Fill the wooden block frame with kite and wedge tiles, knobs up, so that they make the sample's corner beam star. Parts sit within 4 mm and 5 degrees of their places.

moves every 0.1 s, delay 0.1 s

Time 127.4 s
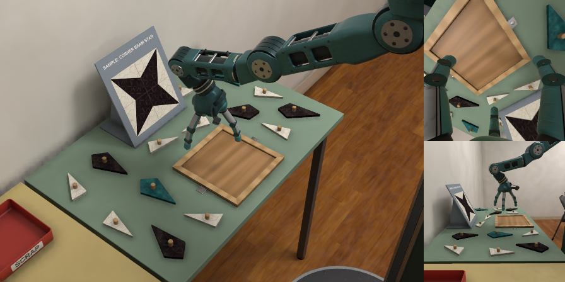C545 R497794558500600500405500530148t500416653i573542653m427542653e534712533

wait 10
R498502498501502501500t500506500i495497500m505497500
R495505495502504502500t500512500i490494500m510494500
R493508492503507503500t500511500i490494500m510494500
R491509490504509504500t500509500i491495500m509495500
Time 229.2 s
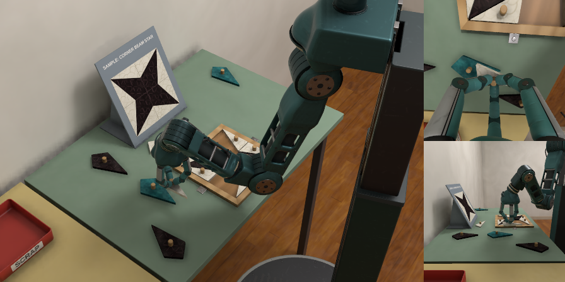C545 R474805520500600500542500409007t500487651i509505650m490506650e532786508

R552501519500503500500
R552504520500504500500
R549507519501503499500
R539510516501503499500
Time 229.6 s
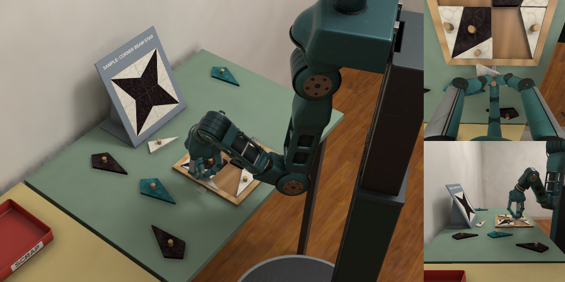C545 R495806528499600500538500407007t500487651i509505650m490506650e552789510

R526512511
R512515506
R503516502
R500512500
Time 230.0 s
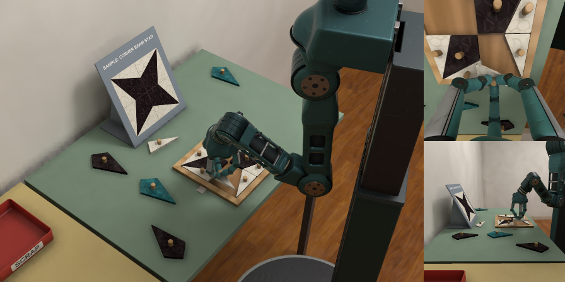C545 R505812533500600500536500407007t500487651i509505650m490506650e567788508

R500507500
hold
hold
hold
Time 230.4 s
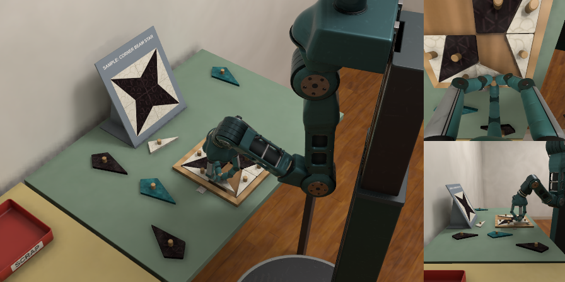C545 R505814533500600500536500407007t500487651i509505650m490506650e568788508

R500504499502500503500
R502507498504500505500
R504506497504500505500
R503503497502500502500
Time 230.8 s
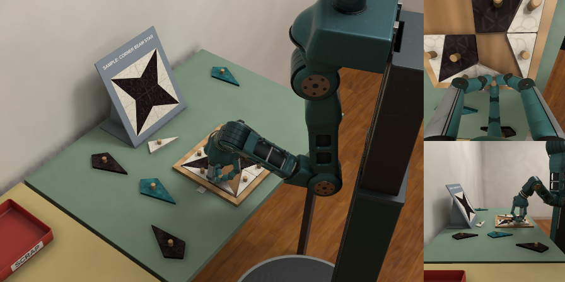C545 R505816532495600504536506407007t500487651i509505650m490506650e574787509

R501503498499500499500
R499505499497500497500
R497505500497500496500
R496505500497500496500
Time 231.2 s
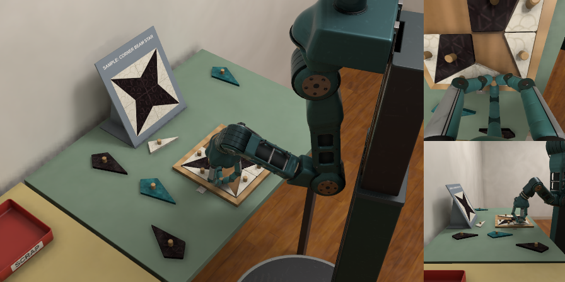C545 R505817532498600502536503407007t500487651i509505650m490506650e573788508

R497503500
hold
hold
Rt500509495i488494493m512493493
Rt500499500i499500500m501500500
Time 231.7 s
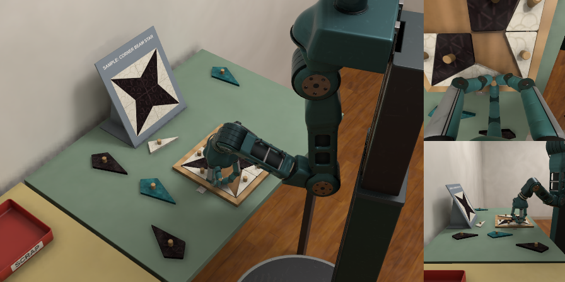C545 R505818532500600501536501407007t500487651i510506650m490506650e571788508

Ri501500500m499500500
Rt500499500i501501500m499501500
Rt500499500i501501500m498501500
Rt500498500i501501500m498501500
Rt500492501i506504501m493504501
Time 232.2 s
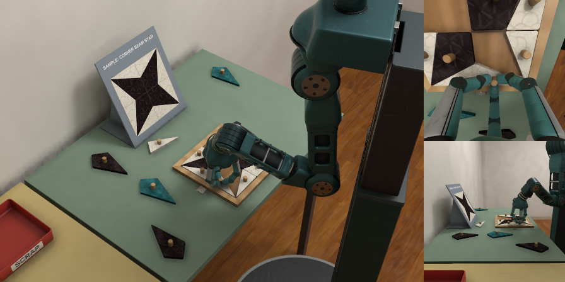C545 R505818532500600500536500407012t500485651i513507651m489507650e571788508

Rt500490501i509505501m493504501
Rt500489502i510506502m493504502
Rt500491501i509505501
R500495500t500493502i507504502
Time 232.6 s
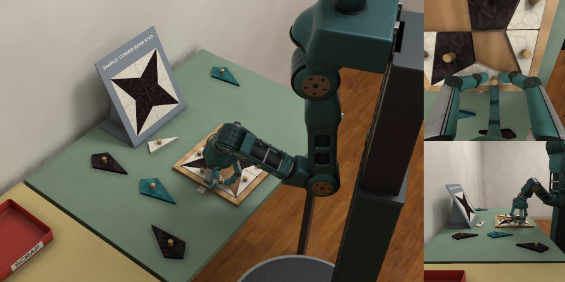C545 R505818531500600500536501407029t500476652i519511651m481511652e571788508

R500484500t500498501i504502501
R496477504500502500500t500503499i497498499m503498498
R489479511500505500500t500509497i489493496m509495496
R478486521500510500500t500501500i499500500m499500500
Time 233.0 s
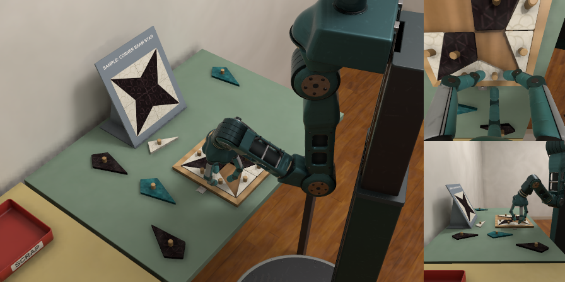C545 R504811532499600500534501406032t500474652i522513652m482511652e564789509

R467492531500515499500t500504499i496498499m503498499
R461496536500518499500t500499501i503502502m494503502
R460498537500518500500t500501500i498499500m501500500
R463500535500517500500t500499501i502501501m496503501
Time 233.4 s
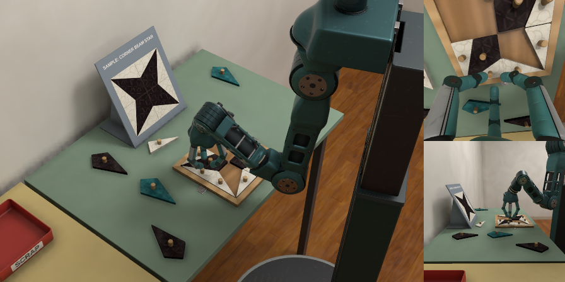C545 R490808545500600500514500401027t500477651i519511651m483510651e542788514

R466500533501517500500m497502501
R468501531501516500500i502501501
R469501529501515501500
R470501528501514501500
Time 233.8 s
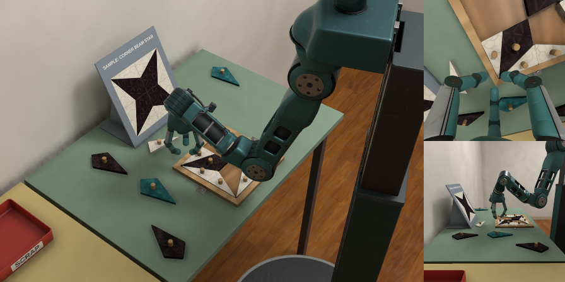C545 R476809558501600500490500400030t500476652i520512652m480512652e526783522

R472502526500513501500
R474504524500512500500
R476506523501511500500
R480506519501509500500
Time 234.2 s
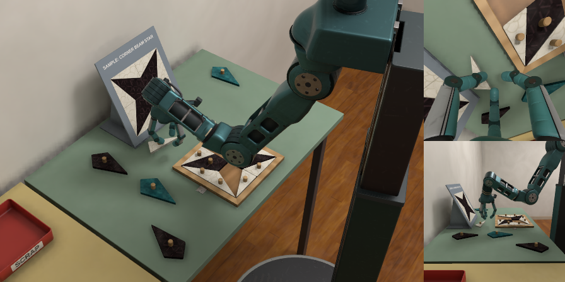C545 R465810569501600499472500404031t500476652i521512652m480512652e514776528

R485506514500507501500
R490506509500505501500
R495506505
R498504502
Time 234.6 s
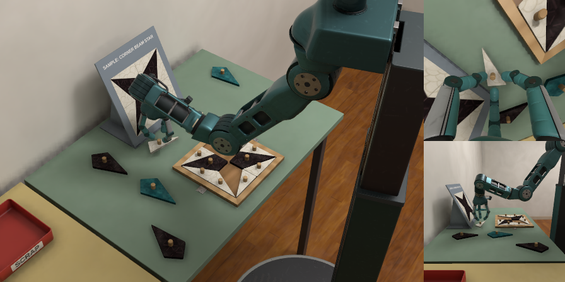C545 R459813574500600500463500407031t500476652i521512652m480512652e510772531

R499502501
R499501500
hold
hold
hold
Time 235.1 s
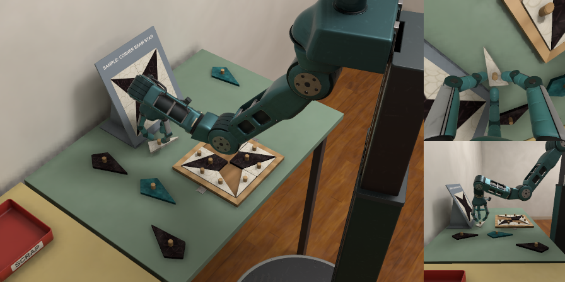C545 R458814575500600500463500407031t500476652i521512652m480512652e510772531

R500508500t500502500i498499500m502499500
R500515500501501500500t500508500i493496500m507496500
R500515500t500511500i490494500m510494500
R500509500500500500500t500502499i496497498m504498498
Rt500510496i486492493m513492493
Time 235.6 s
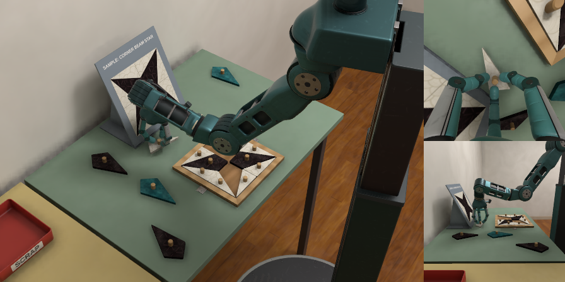C545 R458818575500600501463501407015t500485652i514508653m486508652e511773531

Rt500503500i497498500m503498500
R500500500t500506498i493496497m507496497
Rt500513493i483490489m517490490
Rt500519488i476486481m523487482
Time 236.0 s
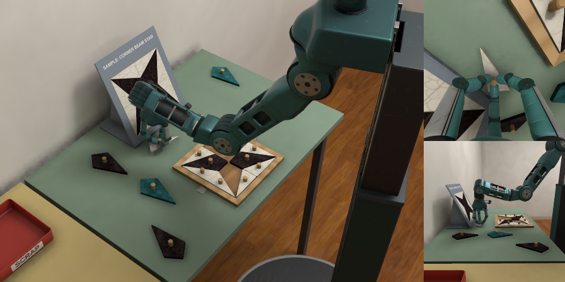C545 R458819575500600500463500407009t500486652i510506651m489506651e511773531

R500499500t500517490i479488485m521488485
R500493500t500516491m519489486
R500485500
R500477500
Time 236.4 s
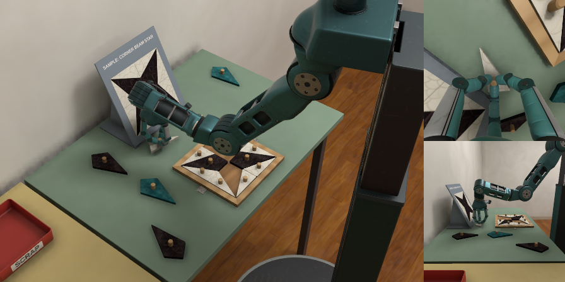C545 R458817575500600500463500407007t500487651i510506650m490505650e510772531

R500476500
R500484500
R500493500
hold
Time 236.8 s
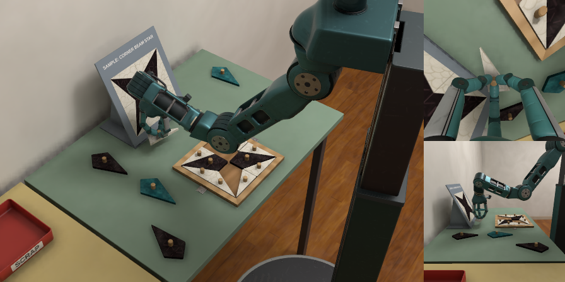C545 R458810575500600500463500407007t500487651i510506650m490505650e509771532

hold
R504496503500498500500
R510492506500496500500
R519491508500492500500
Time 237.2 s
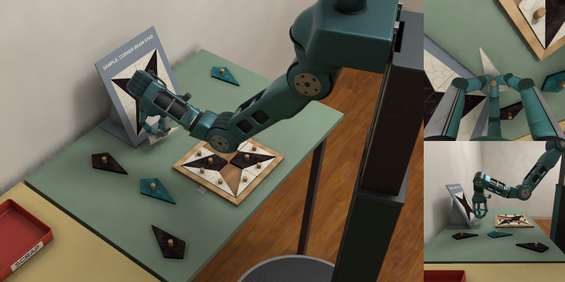C545 R459808575500600500465500406007t500487651i510506650m490505650e510772532

R526492509500489500500
R531494507500487500500
R532495503500486500500
R534498499500485500500
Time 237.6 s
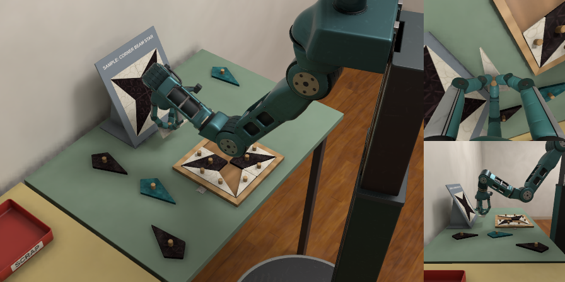C545 R470805578500600500480500402007t500487651i510506650m490505650e519778531

R535499496500485500500
R536500493500484499500
R537501491500484499500
R539504491500483500500
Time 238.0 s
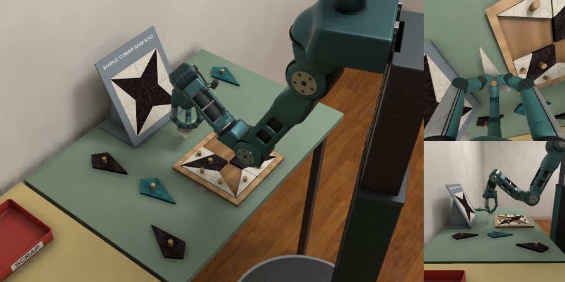C545 R484805577500600500502500400007t500487651i510506650m490505650e532784527

R539506491500483500500
R531509494500486500500
R521512497500491500500
R511515499499495499500
